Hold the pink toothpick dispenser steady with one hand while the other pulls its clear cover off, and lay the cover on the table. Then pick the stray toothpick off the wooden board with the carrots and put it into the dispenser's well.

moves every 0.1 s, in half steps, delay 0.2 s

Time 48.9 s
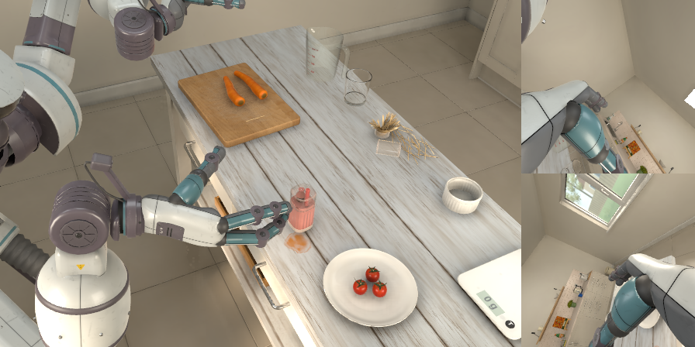C543 R496644395569501572570524433119t521486652i530630654m506630655e414749356 L487624532599496513514513402119t521513652i530370654m506370654e389605593

hold
R499506506t500503501i500497501m500496500 L503504493501502503500t500497501i500503501m500504500
R500516513497502501500t500507501i500493501m500493500 L509512484503508508500t500493501i500507501m500507500
R500528524492504503500t500510501i500490501m500490500 L518520471506514516500t500490501i500510501m500510500
R499536535491504505500t500511500i500489500m500489500 L524528458509518524500t500489500i500511500m500511500
R501546542491504505500t500510500i500490500m500489500 L530534450510522527500t500490500i500510500m500511500
R501552547489504506500t500510500i500490500m500489500 L532538444509524528500t500490500i500510500m500511500
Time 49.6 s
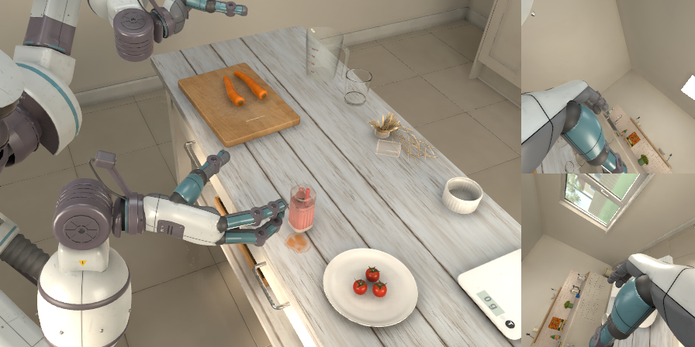C543 R496648399570504571569522431106t522495653i530620655m506622654e414751356 L490628527600504507506517402106t522505653i530380655m506378654e390605593

R503556552487506505500t500506500i500490500m500489500 L535542443509524528500t500494500i500504500m500505500
R502558554487506505500t500506500i500496500m500495500 L535542443511524529500t500494500i500504500m500505500
R503558552489504506500t500505500i500496500m500496500e491522511 L536544441511526529500t500499500i500499500m500501500
R503558552489504506500t500501500i500501500m500499500e491520509 L535544439511526529500t500488500i500507500m500504500e548524506
R504558550489504506500t500510500i500493500m500496500e494520513 L536546441511524529500t500499500i500501500m500501500e559534510
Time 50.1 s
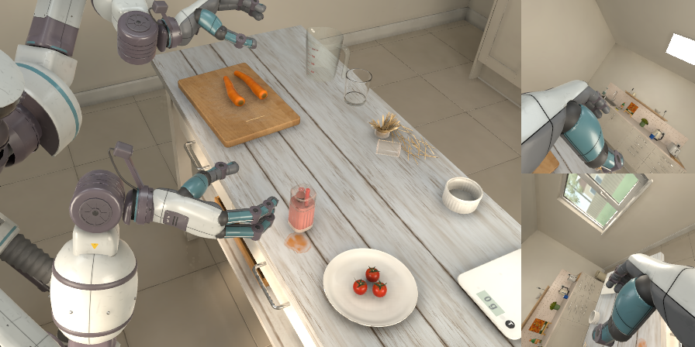C543 R496664412573515566564518425080t522507653i530607655m506607654e412757360 L499640512595530488480525405083t522493653i530390655m506390654e395605590

R507560552489504506500t500501500i500499500m500499500e494514504 L539550443509524528500t500497500i500501500m500502500e550524501
R508558550489504506500t500507500i500496500m500497500e489496480 L539550443509526528500t500504500i500499500e537510491
R505558546489506506500t500498500i500502500m500501500e491494481 L536548441509526528500
R505558546489506506500e498504504 L533550442509526528500t500502500
R511560549489504506500m500501500e501514518 L533552447509524528500
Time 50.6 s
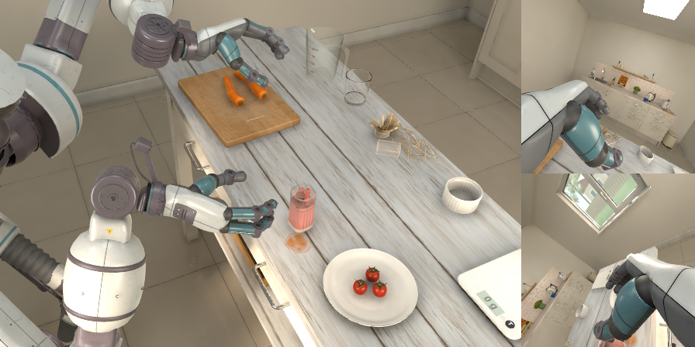C543 R498680425576525560559512421070t522513653i530604655m506604655e410760360 L508654495579555473453525415077t522490653i530392655m506393654e408608588

R515562549489504506500e502514521 L536554450509524528500
R517562545489504506500e503514521 L535556452509526528500
R515560544489504506500e504510520 L532558453509526528500
R517560545487504505500e510486498 L529558456509524528500
R521558540487506505500e514476489 L527558460509524528500e553526485
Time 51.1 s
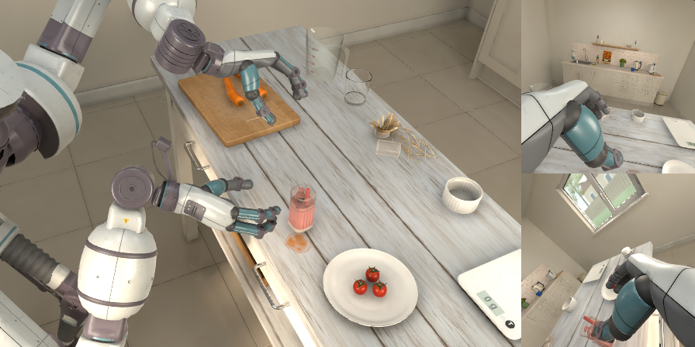C543 R501697437577535553555506417073t521511653i530605655m506605654e410763364 L515670480554576464430516430078t521491653i530392655m506393654e418609582

R524556533489506506500e514486504 L528560462509524528500e564544494
R525550531491504505500e508502517 L527560470508522526500e557538491
R521542525e501510516 L522560475506516520500e542524484
R517532516499500502500e498510510 L514552480503510512500e532514484
R512522508 L507542484
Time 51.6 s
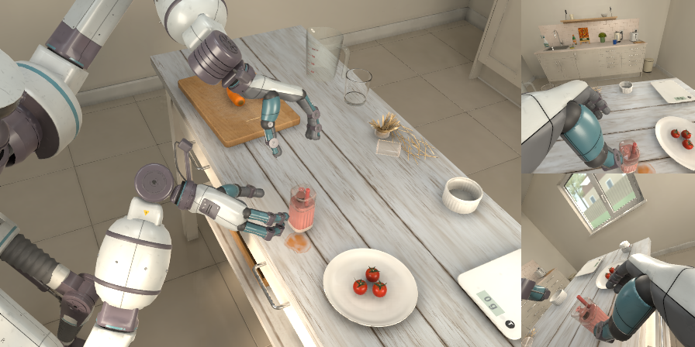C543 R508713447578543545551500414073t521511653i530605655m506605654e412761366 L521686471525590464416502447078t521491653i530392655m506393654e432616577

R508512506 L503526493
R503506503 L501512498
hold
hold
hold
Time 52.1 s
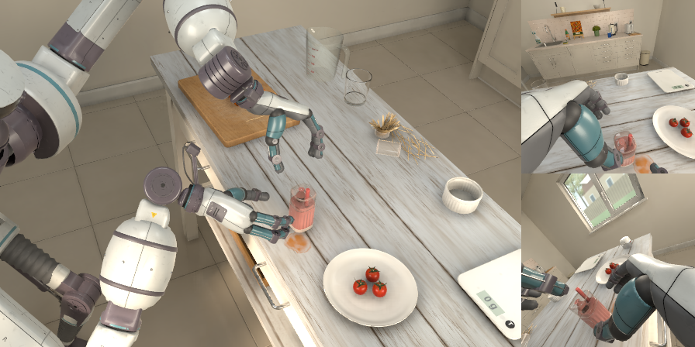C543 R510717449578544546551500414073t521511653i530605655m506605654e412763367 L523694468521591464414500449078t521491653i530392655m506393654e437618574

R502502501 L503502499
R515508507 L505518494
R532516512498498499500 L508536486
R548524520 L512554479e542532486
R555528525 L516562474501500498500e551544486
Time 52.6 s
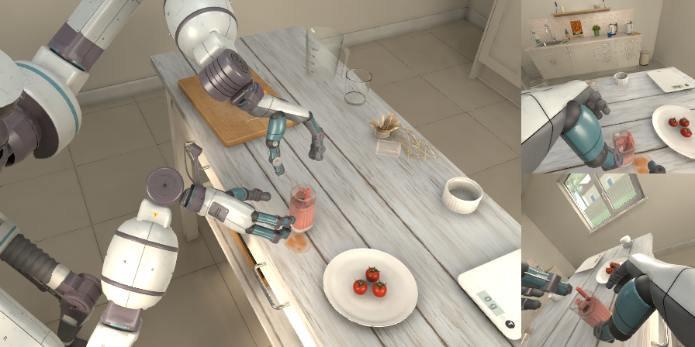C543 R513718450577544546551500414073t521511653i530605655m506605654e412763369 L523698466521591463414500449078t521491653i530392655m506393654e439618572

R551528528 L516562479e542532480
R540522523500500500500 L511550481e530518478
R527514517 L506536483e529526489
R520512514 L504528486e529538500
R516508509 L504516495e518528504
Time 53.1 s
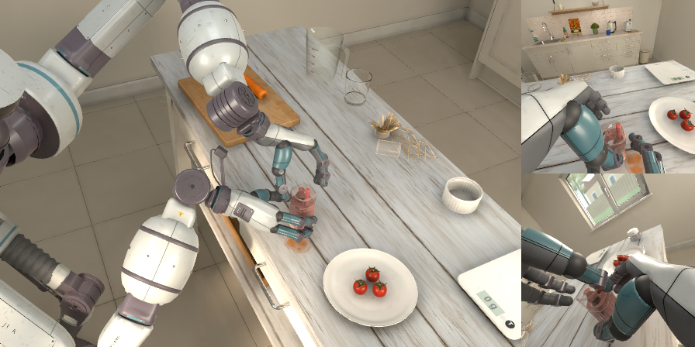C543 R525724456577544546551500414073t521511653i530605655m506605654e415763374 L526711461522591464414500449078t521491653i530392655m506393654e448625568

hold
L500498500
hold
R498500499
hold
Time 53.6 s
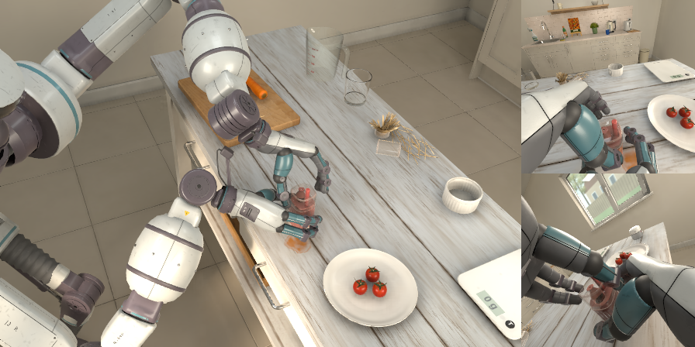C543 R527726457577544546551500414073t521511653i530605655m506605654e416763376 L527714460522591464414500449078t521491653i530392655m506393654e452630568

R502502501 L502502501
R500502500
L500500500
hold
hold
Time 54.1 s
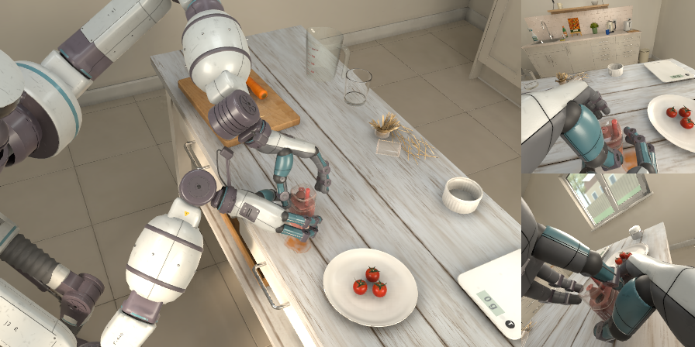C543 R527726457577544546551500414073t521511653i530605655m506605654e416763376 L527714460522591464414500449078t521491653i530392655m506393654e452630568

Rt500502500i500499500m500498500 Lt500498500m500502500
Rt500505500i500496500m500495500 Lt500495500i500504500m500505500
hold
Rt500505500i500496500m500495500 Lt500495500i500504500m500505500
Rt500504500i500496500m500495500 Lt500496500i500504500m500505500
Rt500504500i500495500m500495500 Lt500496500i500504500m500505500
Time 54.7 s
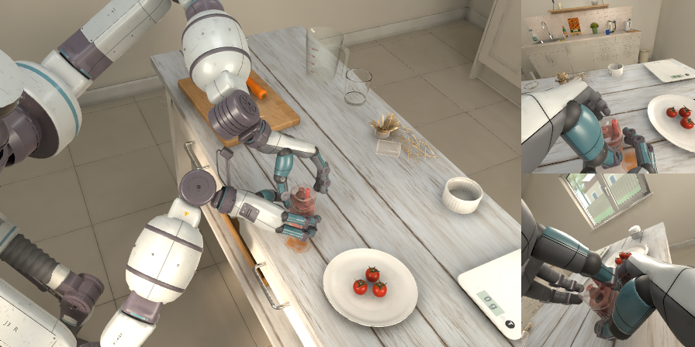C543 R527726457577544546551500414066t522515653i530602655m506601655e416763376 L527714460522591464414500449070t522487653i530396655m506397655e452630568

Rt500503500i500495500m500495500 Lt500496500i500504500m500505500
Rt500504500i500495500m500495500 Lt500496500i500505500m500505500
Ri500494500m500495500 Lt500496500i500505500m500505500
Rt500504500i500494500m500495500 Lt500496500i500505500m500505500
Rt500499500i500494500m500499500 Lt500496500i500506500m500505500
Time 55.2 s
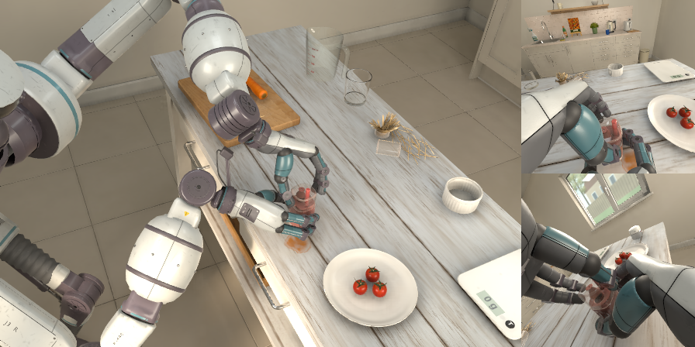C543 R527726457577544546551500414053t522520653i530595655m506593655e416763376 L527714460522591464414500449058t522482653i530402655m506405655e452630568

Rt500501500i500498500 Lt500501500i500506500m500505500
Rt500514498i500491498m500496499 Li500506500m500505500
Rt502528494i500484496m500491497 Lt500502500i500506500m499500500
Rt503536491i500478494m500488497 Li500506500m500499500
Rm500489497 Lt500493499i500504499m500503499
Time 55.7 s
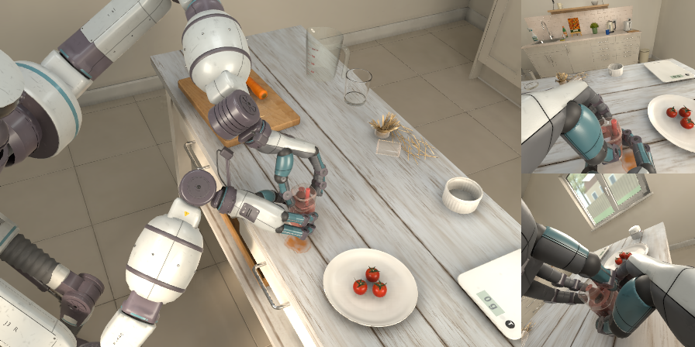C543 R527726457577544546551500414048t522522653i530590655m506591655e416763376 L527714460522591464414500449051t521482653i530410655m506411655e452630568

Rt503536491i499476494m500487497 Lt501478497i500512497m500508498
Lt502466493i500519495m500512497
Lt503463491i500523493m500512496
R500502500 L500496500t503463491i500524493m501513496
R500504500 L500494500i499524493
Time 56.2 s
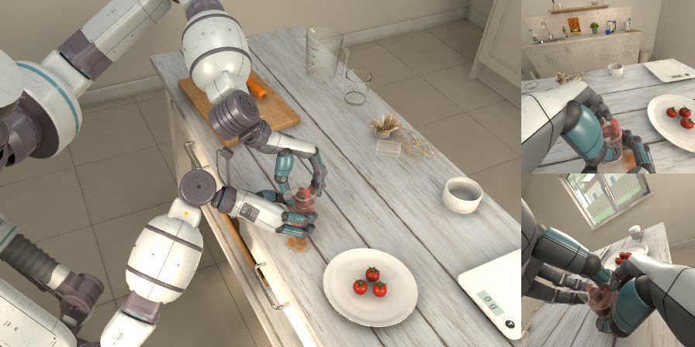C543 R527726457577544546551500414046t522523653i529589655m505590654e416763376 L527714460522591464414500449046t521479653i530413655m506412654e452630568

R500508500 L500488500
R500510500 L500480500
L500474500
R500510500 L499476502
L502476501
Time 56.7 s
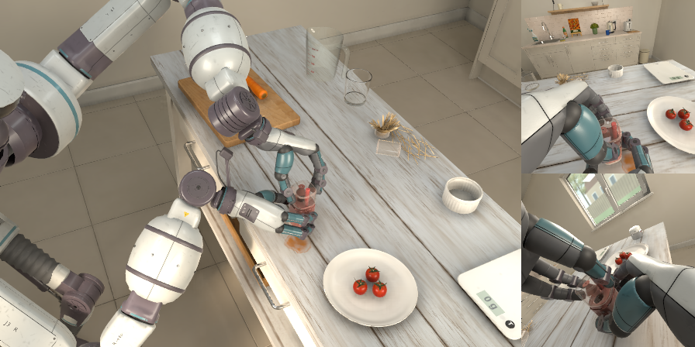C543 R527726457577544546551499414046t523523653i529589655m506589654e416764376 L527711460522591464414501449046t520479653i529413655m506412654e452629568

R503508499 L502472501
R503506499 L500466500t505463490
R503504499 L500464500
R503502499 L503464499
Rt501537490i500478494 L503470499
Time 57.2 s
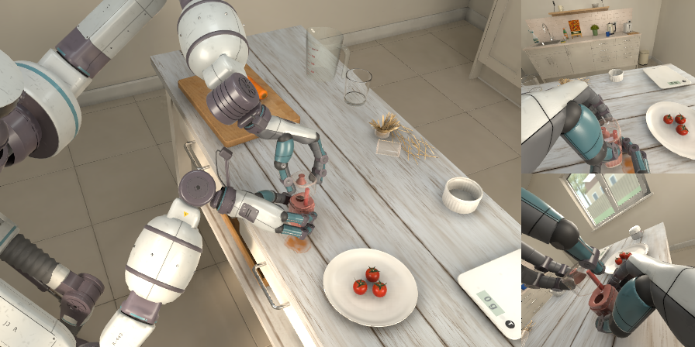C543 R527726457577544546551499414046t523522653i529589655m506589654e416764376 L527703460522591464414500449046t521479653i529413655m506412654e449626569

R502500501 L500480500
L500486500
hold
hold
L500500500
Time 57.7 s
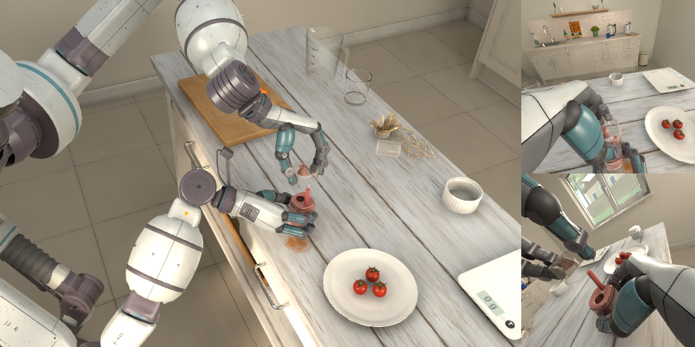C543 R527726457577544546551499414046t522523653i530589655m505590654e416764376 L527697460522591464414500449046t522479653i529413655m506412654e447624569

Le504506502
hold
hold
hold
hold
hold
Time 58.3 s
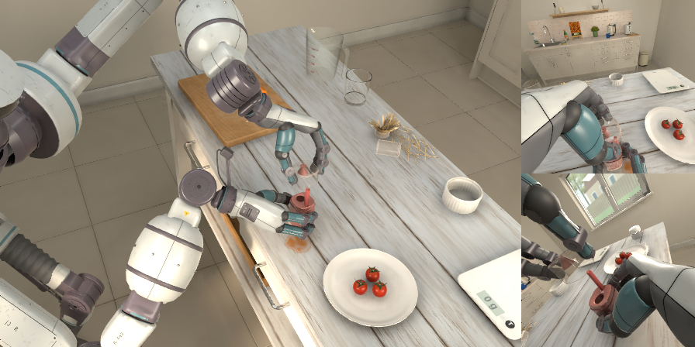C543 R527726457577544546551500414046t522523653i530589655m505590654e416764376 L527697460522591464414501449046t522479653i529413655m506412654e447625569

R500500500
hold
Lt502463491m500513496
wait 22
Lt501463490
hold
hold
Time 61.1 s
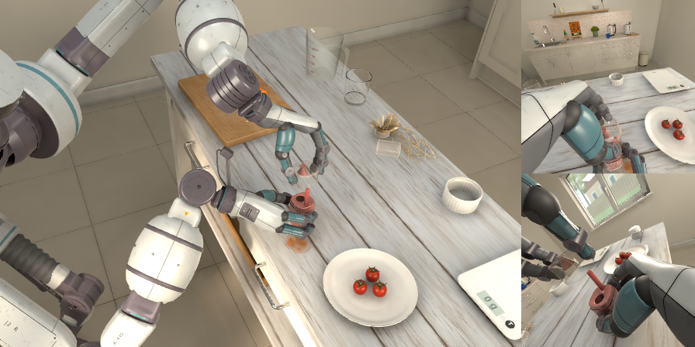C543 R527726457577544546551500414046t522523653i530589655m505590654e416764376 L527697460522591464414500449046t522479653i529413655m506413654e447625569

hold
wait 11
Lt504463491
hold
hold
hold
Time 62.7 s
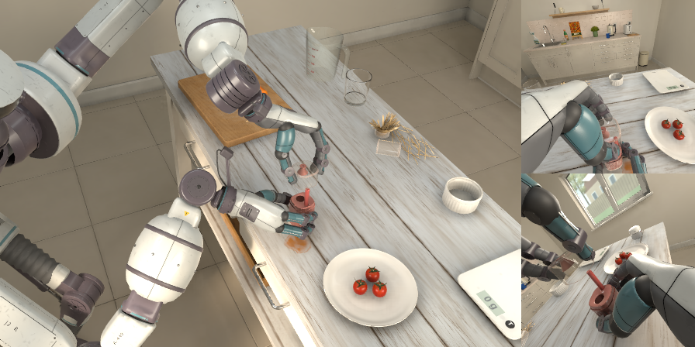C543 R527726457577544546551500414046t522523653i530589655m505590654e416764376 L527697460522591464414500449046t520479653i529413655m506412654e447625569

hold
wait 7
Rt501524495i500485497m501492498 L495498520500494500500
Rt500506499i500496499m500498499 L491498544500486500500
Rt500499500i500501500m500501500 L485500570500478500500
L482504587500474500500
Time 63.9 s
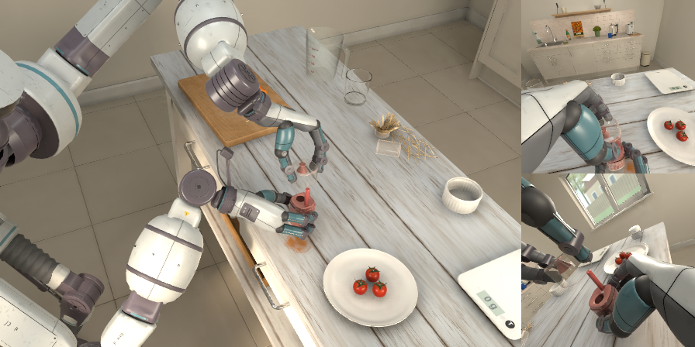C543 R527726457577544546551500414047t522522653i530589655m506590655e416764376 L527697463523591465416501446046t521479653i529413655m506412654e446625570

Ri500501500m500501500 L482510597500470500500e474520552
Rt500500499i500501500m500501500 L481518599502466501500
Rt500497500i500504500m500504500 L481530599501464503500
R499498497t500494500i500508500m500508500e502494495 L482538593502464501500
R486492492t500492500i500510500m500510500e500494487 L482548587502462501500
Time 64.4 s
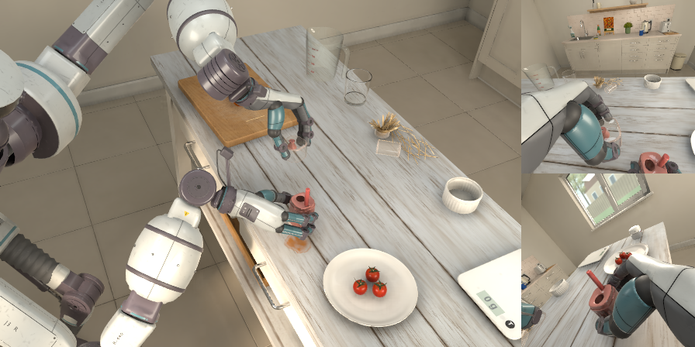C543 R527726457577544546551500414052t522520653i530592655m506592655e416764376 L522699487532590471433500426046t521479653i529413655m506412654e439628583

R473484483t500492500i500511500m500510500e493498481 L485556577502462501500
R457470474t500495500i500507500e489498475 L487564567502462501500
R445460466t500498500e488494468 L488572554502462501500
R439452461e490490465 L492574541502468501500
R439450461e491488467 L496572529502478501500
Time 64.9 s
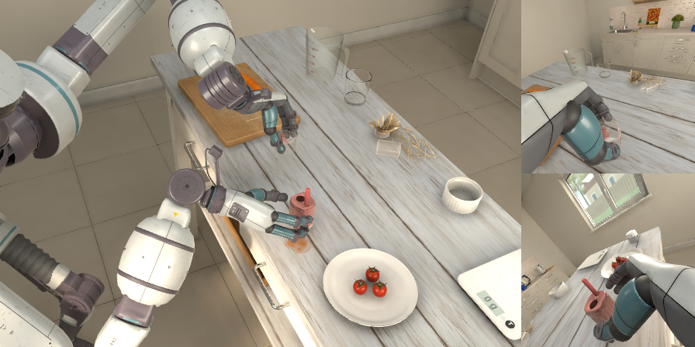C543 R520721453577544546551499414074t521511653i530605655m505604655e415763372 L518714509540590483462500408046t521479653i529413655m506412654e437634590

R446454464e494486471 L498562519502488501500
R455458473e497486477 L497548512
R466468478e499488484 L498536505
R476478485e500492491 L499524502
R488490492e500496496 L500514500
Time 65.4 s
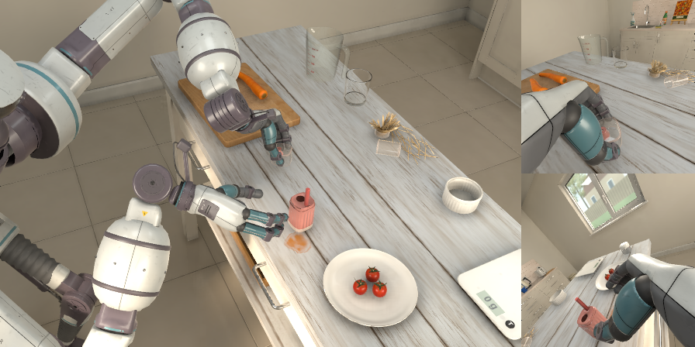C543 R506709444577544546551499414074t521511653i530605655m506605655e412760364 L517730515541590490475500403046t521479653i529413655m506412654e443639588

hold
hold
hold
L500498500
hold
hold
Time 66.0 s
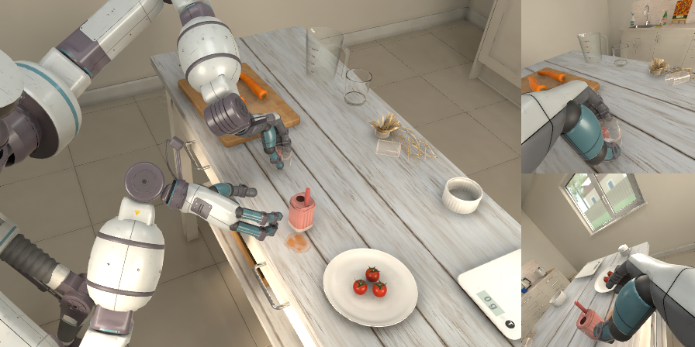C543 R503707443577544546551499414074t521511653i530605655m506605655e412759363 L517732515541591490475501403046t521479653i529413655m506412654e444640588

hold
L500498500
hold
hold
hold
